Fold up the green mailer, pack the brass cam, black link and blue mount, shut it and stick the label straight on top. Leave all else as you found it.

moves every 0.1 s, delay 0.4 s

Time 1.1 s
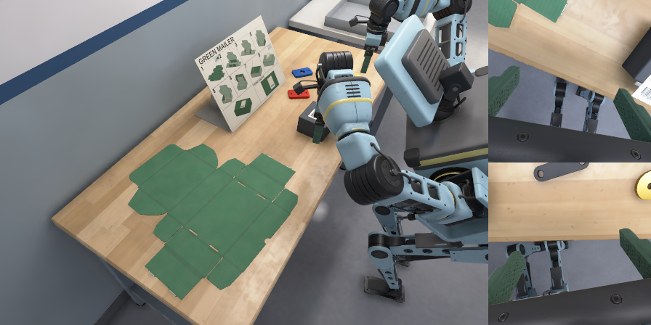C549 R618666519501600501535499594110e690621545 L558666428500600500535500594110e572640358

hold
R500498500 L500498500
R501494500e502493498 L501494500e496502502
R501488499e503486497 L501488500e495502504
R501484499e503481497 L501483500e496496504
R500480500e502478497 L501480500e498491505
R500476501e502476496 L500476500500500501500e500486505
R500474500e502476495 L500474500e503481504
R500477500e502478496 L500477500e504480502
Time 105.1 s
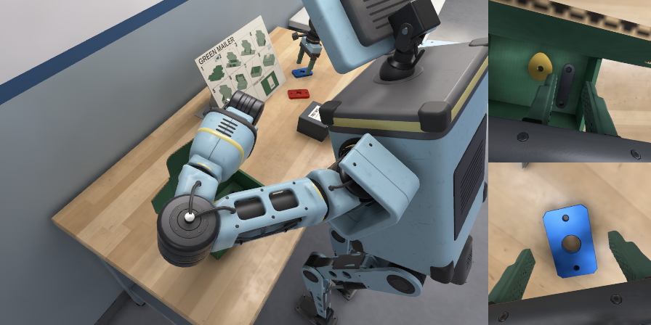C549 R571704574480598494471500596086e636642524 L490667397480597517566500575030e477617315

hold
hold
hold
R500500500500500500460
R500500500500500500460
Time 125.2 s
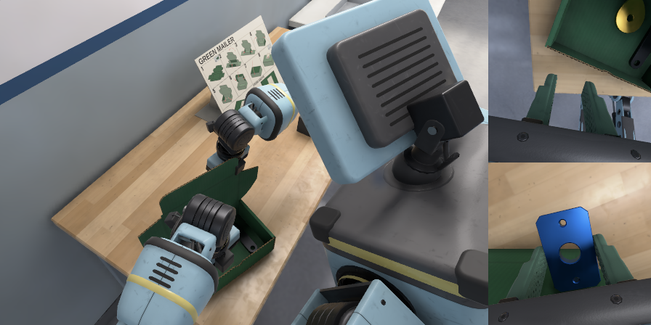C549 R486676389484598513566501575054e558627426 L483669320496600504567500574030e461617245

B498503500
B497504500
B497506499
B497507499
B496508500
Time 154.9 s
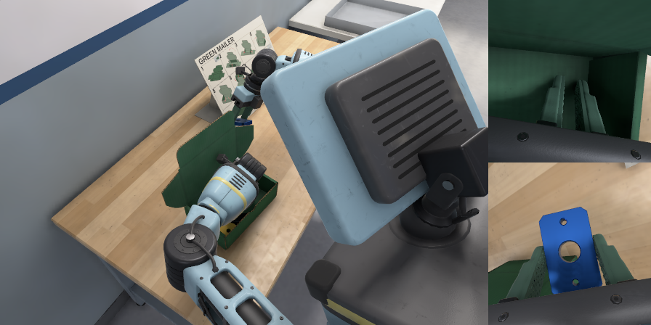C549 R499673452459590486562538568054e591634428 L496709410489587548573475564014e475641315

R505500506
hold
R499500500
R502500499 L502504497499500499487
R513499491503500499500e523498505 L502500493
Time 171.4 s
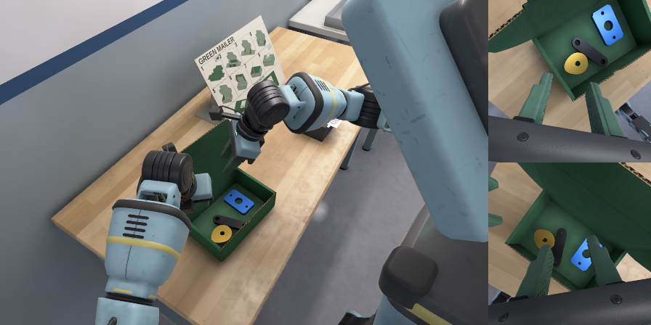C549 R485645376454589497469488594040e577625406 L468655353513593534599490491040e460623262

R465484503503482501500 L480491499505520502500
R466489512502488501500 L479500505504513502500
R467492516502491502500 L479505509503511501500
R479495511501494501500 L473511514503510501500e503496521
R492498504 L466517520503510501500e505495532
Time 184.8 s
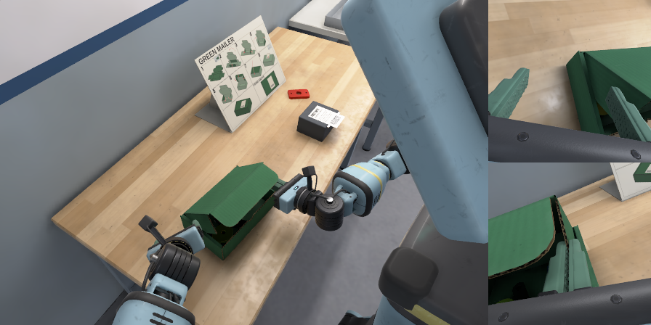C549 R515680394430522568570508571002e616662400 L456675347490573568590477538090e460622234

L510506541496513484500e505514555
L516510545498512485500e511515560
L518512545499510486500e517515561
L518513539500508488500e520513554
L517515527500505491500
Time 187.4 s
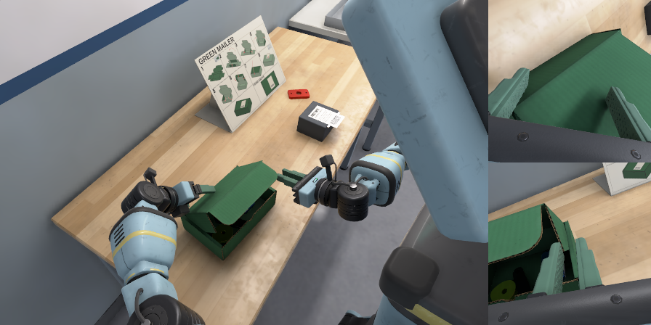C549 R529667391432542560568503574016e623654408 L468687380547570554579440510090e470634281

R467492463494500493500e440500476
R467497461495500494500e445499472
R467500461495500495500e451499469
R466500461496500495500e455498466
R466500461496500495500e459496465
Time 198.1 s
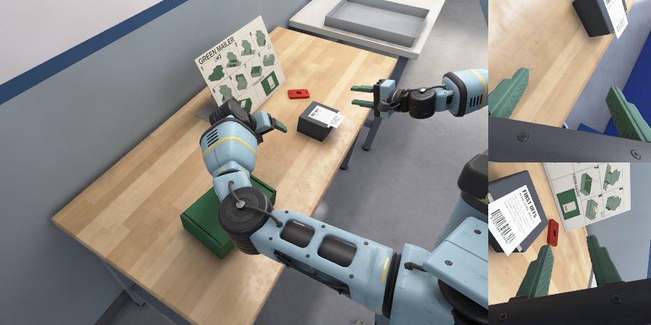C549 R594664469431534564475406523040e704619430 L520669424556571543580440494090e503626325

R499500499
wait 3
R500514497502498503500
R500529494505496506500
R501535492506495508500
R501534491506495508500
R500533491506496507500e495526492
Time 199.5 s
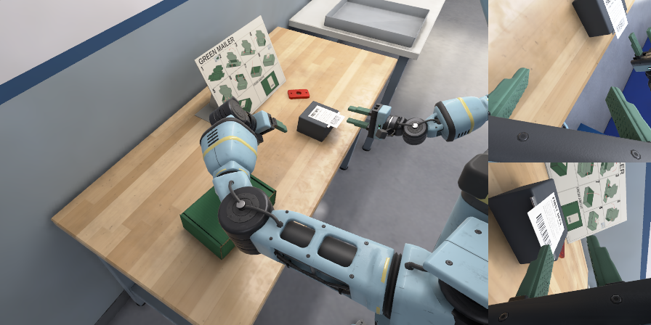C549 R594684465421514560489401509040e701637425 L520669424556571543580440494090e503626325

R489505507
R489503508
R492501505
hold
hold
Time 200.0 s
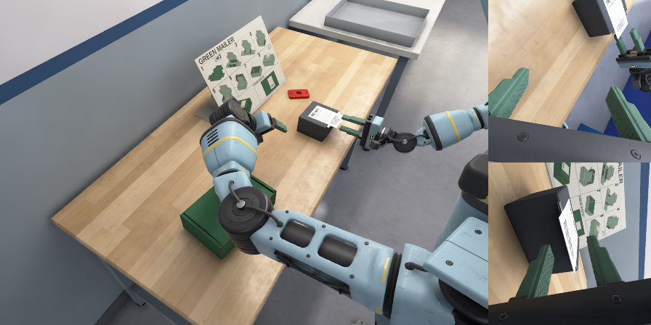C549 R589691467419509558493400505040e695643424 L520669424556571543580440494090e503626325

hold
R500500500501500500460
hold
hold
hold
hold
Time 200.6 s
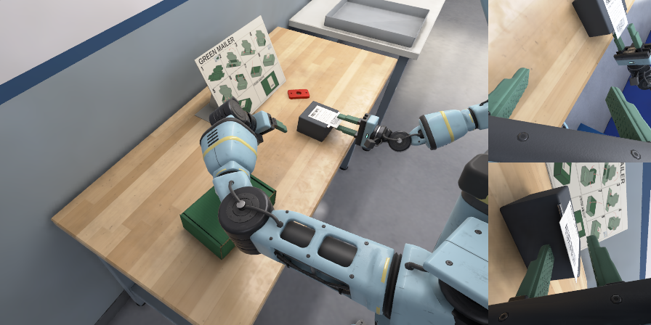C549 R587691468419509558493400505038e693644425 L520669424556571543580440494090e503626325

hold
hold
hold
R502494499 L505495501503509508500
R504485498 L511491503506519515500
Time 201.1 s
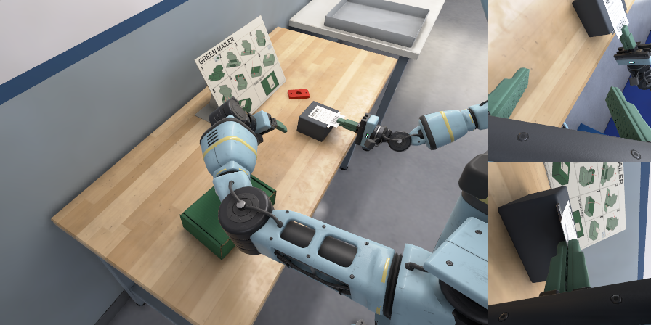C549 R587691468419508558494400504000e693644425 L520669424556571543580440494090e503626325

R505475497 L514488504508522518500
R506471497 L513490502507521518500
R504467495500501500500e512481505 L512489503507521518500
R503466490501503501500 L511490504507522517500
R501474478502508503500 L511490504507522517500
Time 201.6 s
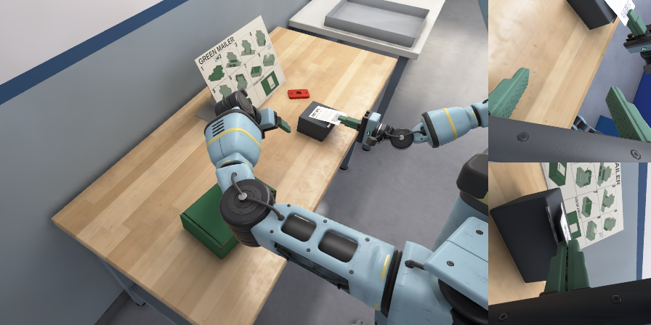C549 R588685467419508558493400505000e697641425 L524666425552577537585457471090e504622328

R499483466503514504500 L512489504507521518500
R497492456504519505500 L511489503507521518500e503483507
R497497453504520505500e466536492 L510490503507520516500
R499500469502513503500 L506494503504512510500
R500500489
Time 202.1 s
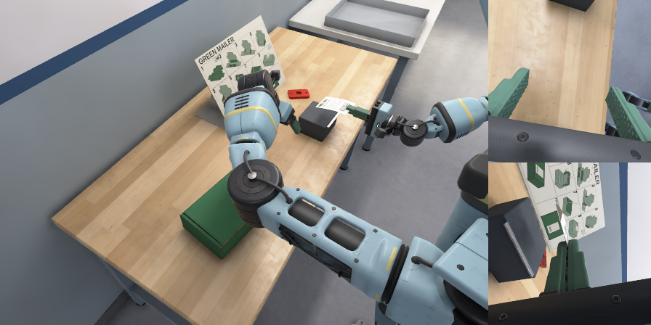C549 R589670455429503570497400502000e699637426 L531660427535589529571495430090e507615334

R500500500501501501500
L501501500500500499500
hold
hold
hold
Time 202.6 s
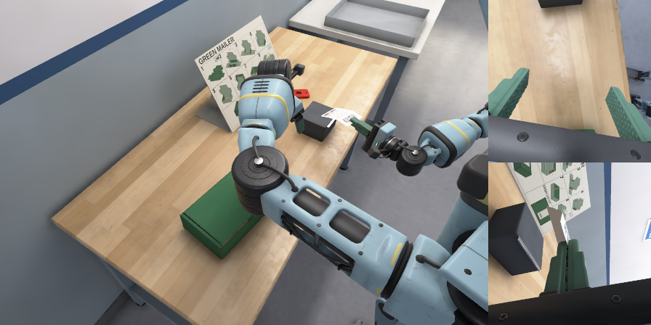C549 R588670444440499580501400499000e690647423 L533657428528591529560507420090e508611336

L499500499
hold
hold
hold
B500502501
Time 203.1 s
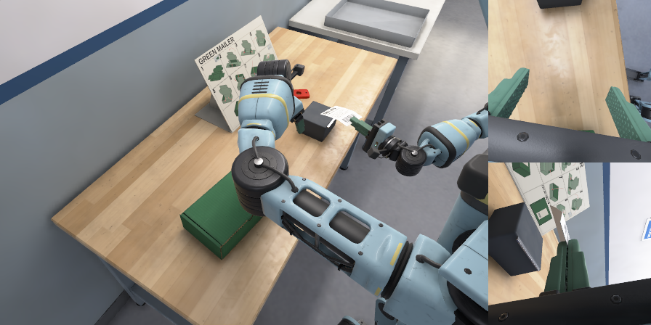C549 R588670444440498580501400499000e690648423 L533658427529591529560507420090e508611336

B501506504
B502512508
B503518513
L498500499 B504523517
B505527519
B505531521
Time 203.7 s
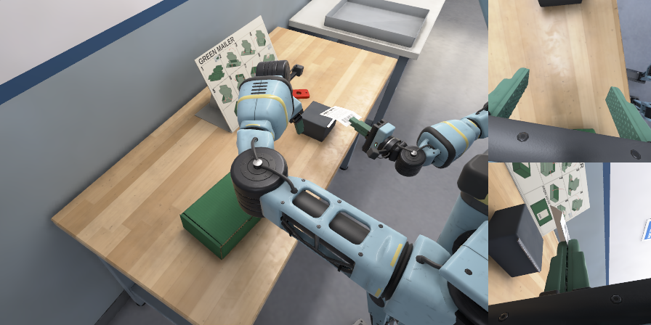C549 R585670443439498579501400499000e686648423 L530658425529591530561507421090e505611333

B506534523
B506534524
B506534524
B505533524
R501500500 B505530522
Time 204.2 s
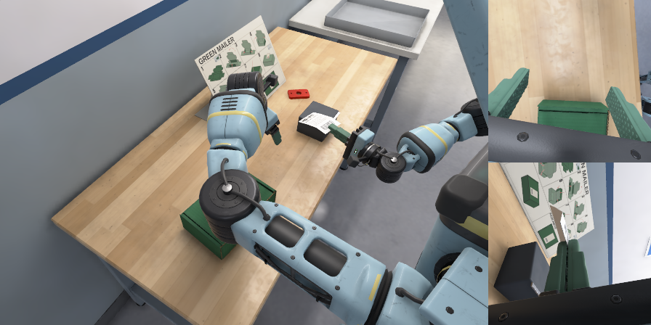C549 R564670434434498575501400499000e664648420 L510658412527591531566507425090e490611316

B504527519
B504522516
B503517512
B502512508
B501506504
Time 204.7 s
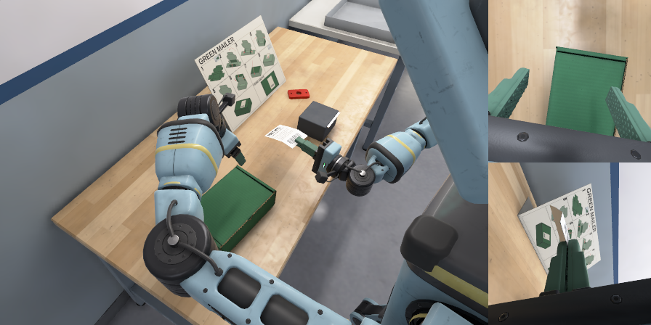C549 R537670419428498569501400499000e638648415 L485657393524591534572507431090e474611296

hold
hold
hold
hold
hold
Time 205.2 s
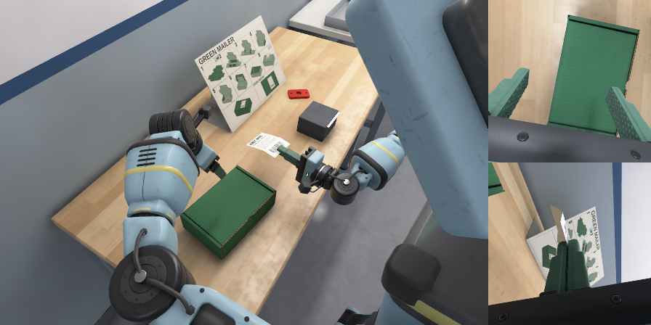C549 R527670412425498566501400499000e631648413 L476658385523591535575507434090e470611290

R487504483 L499519499500500500460
R475508466 L500535499500500500460
R469510459e460524480 L499528498500500500460
R469508460e459520479 L499507499501500500460
R471508460e461519475 L500500500500500500460
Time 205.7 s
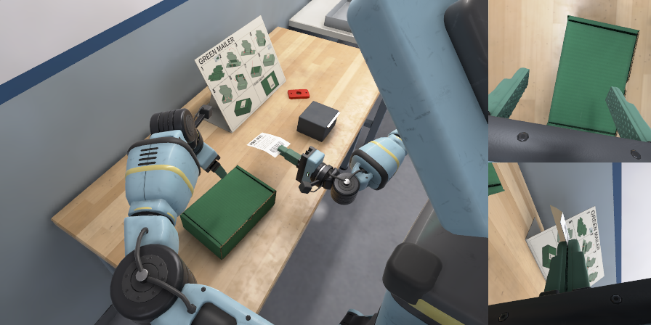C549 R526670412425498567501400499000e628649412 L477658385522591535574507434090e470612290

R472511460499500500500e463519472 L501501500499500500463
R471509461e464516470
R472509463e468513470
R483505477e480507481
R495501492
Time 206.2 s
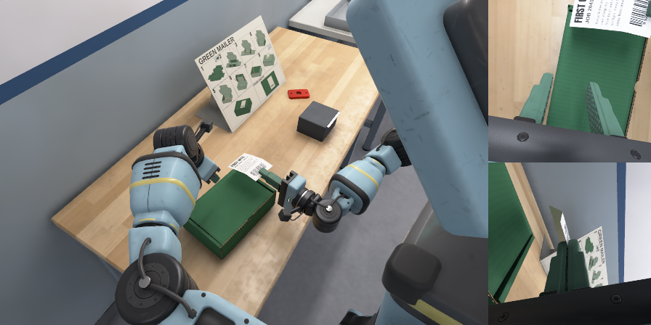C549 R509675390425498566501400498000e606661399 L476668385523591534574507434025e470616290

hold
hold
hold
hold
R499508499 L505514502495499505500
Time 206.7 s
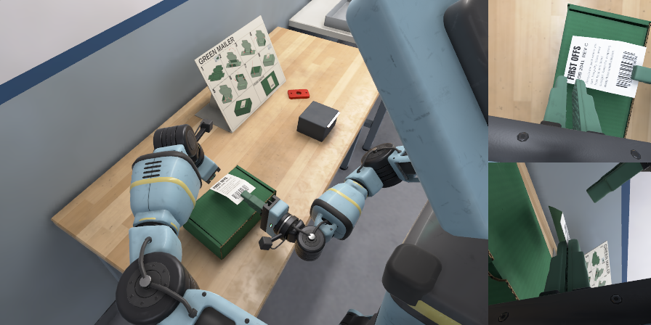C549 R500678378425498566502400499000e597665391 L477668385523591534574507433009e470616290

R498515498 L510527504489498510500
R499517499500499500500 L513530506488499511500
R500515499 L511527506490499510500
R500510499 L509526505492499507500
L507525504495499504500e515506516
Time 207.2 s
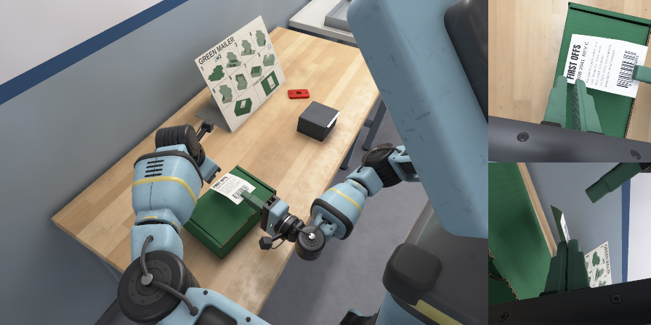C549 R499680378425498566502400499000e597666389 L478672385518594529575507434009e473617294

L505523505e511507511
L505522505
L503518503
L500511501
hold
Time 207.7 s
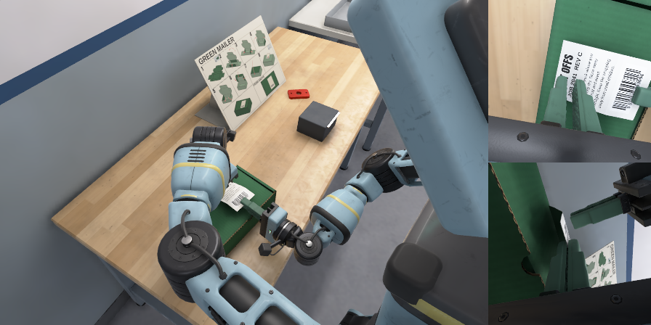C549 R499685378425498566502400499000e597667388 L483686388504599515575507434009e482620305

L499505500
hold
hold
R501499500500500501512 L499505500
hold
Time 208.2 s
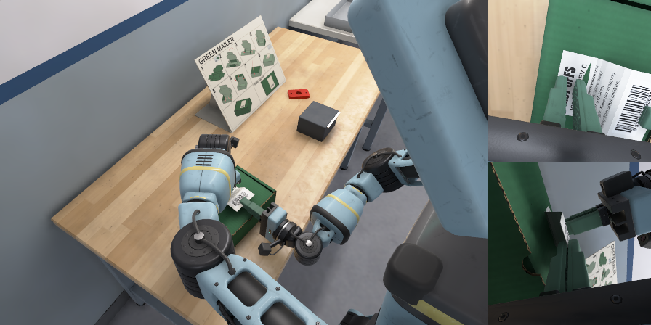C549 R499686378425498566501400499000e597667388 L484692389504599515575507434009e484622306

hold
hold
R503500498
R510500492
R516497490 L500501499
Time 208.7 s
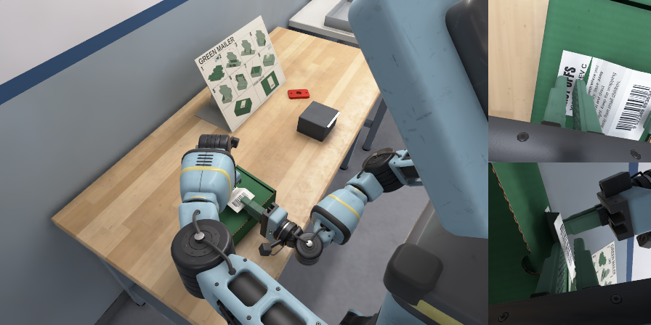C549 R499686377425498566502400499012e597667388 L484692389504599515575507434009e484622306

R519494494e509500505 L502495497
R520489502 L509491492
R522483510 L517491485
R525479516 L518501484
R525477519 L512510490
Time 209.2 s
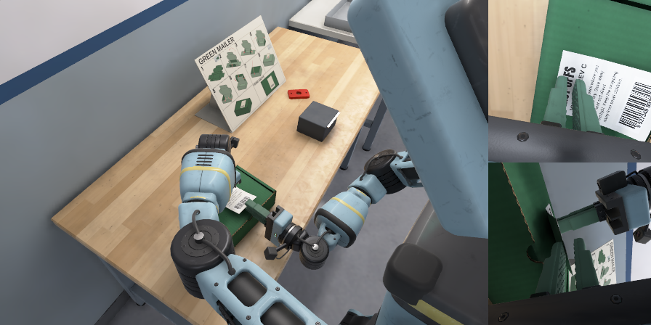C549 R505685374425498566501400499012e601668389 L484692389504599515575507434009e483622305

R525477521e523485523 L505513495
R525477521e523483523 L502508499
R525477520e525483520 L502501498
R525477520e526482519 L504494497
R519482516 L509490492
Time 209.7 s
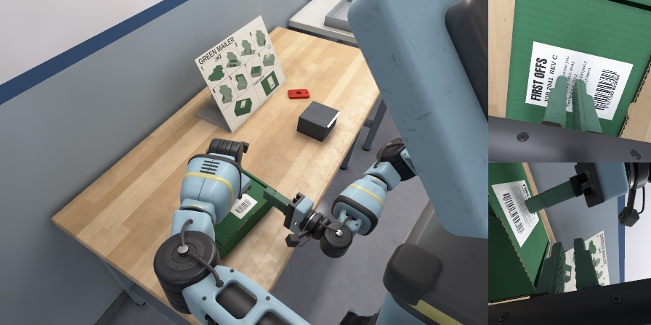C549 R518675381424498565501400499012e613662400 L491692383504599515575507434009e479623300

R509492507 L516492486e492492491
L517501485
L511510490
L505513495
R500500501 L502508499
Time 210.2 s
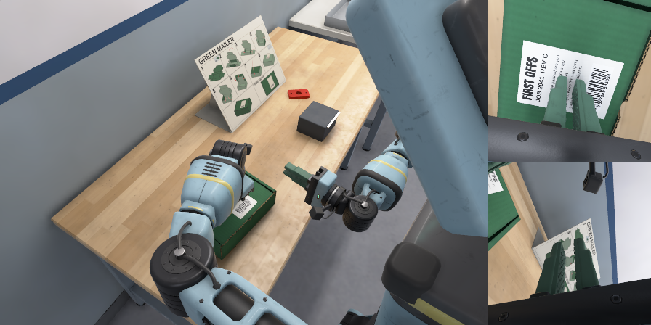C549 R530663390424498566501400499012e625654408 L496689379504599515575507434009e476620297

L501504500
hold
L500498500
L500487500
L500482500
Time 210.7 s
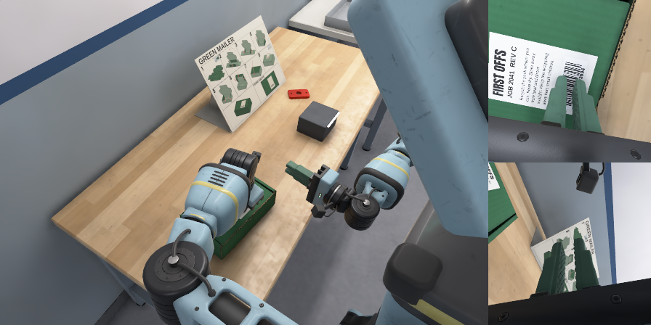C549 R530663390425498566502400499012e624654408 L499692376504599516575507434008e476622296

L500489500
hold
L500501500
hold
hold
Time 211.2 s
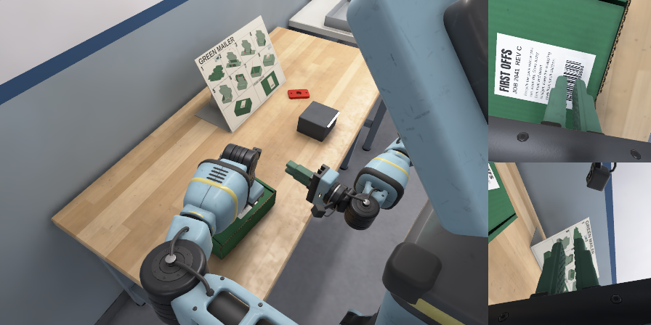C549 R530663390425498566502400499012e624654408 L499687376504599516575507434009e475619295

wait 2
L500501501
hold
L501500500
hold
R501500501500500500540 L499498497500500500540
R504496504500500500540 L492487486500500500540
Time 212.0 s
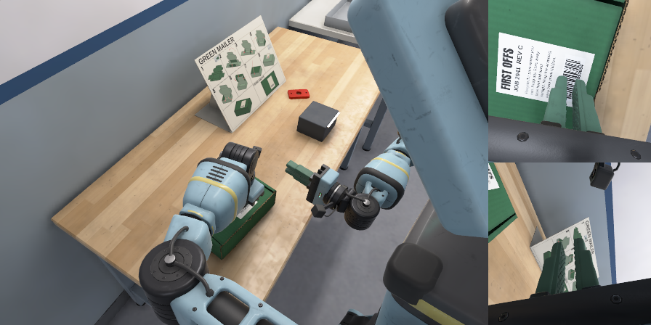C549 R530663390425498566502400499012e624654408 L499688376504599515575507434009e475620296

R506491507500500500540 L485475473500500500540
R506488508500500500527 L482469467500500500532e479480468
R507490508 L483469466e481479467
R504494505 L483470467
L483470467
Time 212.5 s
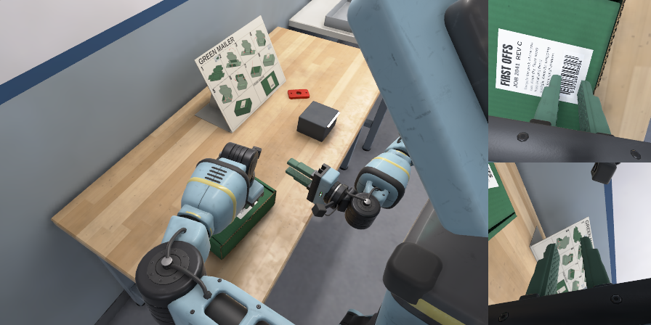C549 R532661392425498566502400499047e627653409 L496682370504599516575507434042e470617289

R500499500 L482469466
L484471468
L490483481
L497495495
hold
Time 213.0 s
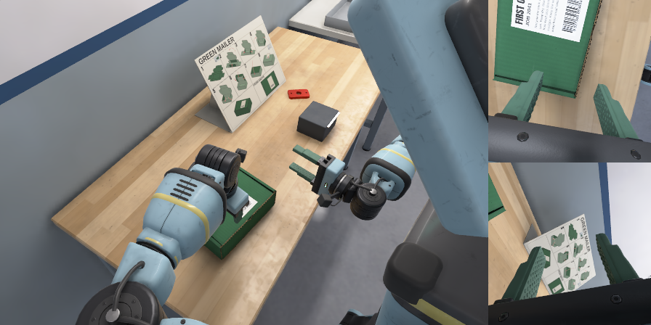C549 R534658394425498566501400499060e629650411 L486665351504599516575508434060e461607270

hold
hold
L500500499
hold
hold
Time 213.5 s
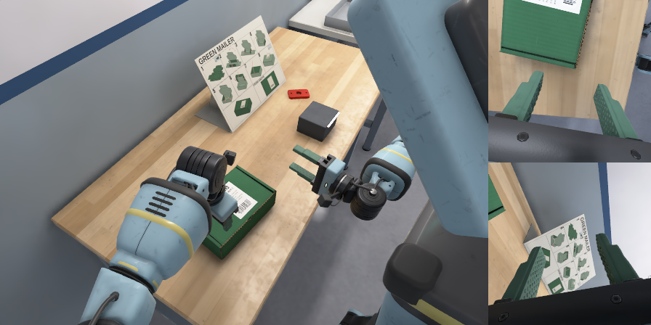C549 R534658394425498566501400499060e629650411 L483660347504599516575507434060e460605265

hold
hold
hold
hold
hold
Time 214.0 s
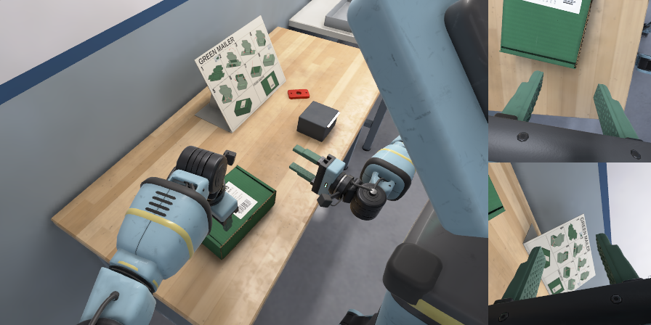C549 R534658394425498566502400499060e629650411 L483660347504599515575507434060e460605265

hold
hold
hold
hold
hold
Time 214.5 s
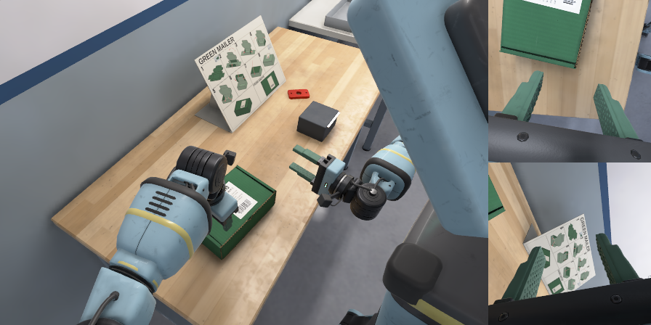C549 R534658394425498566502400499060e629650411 L483660347504599515575507434060e460605265

done
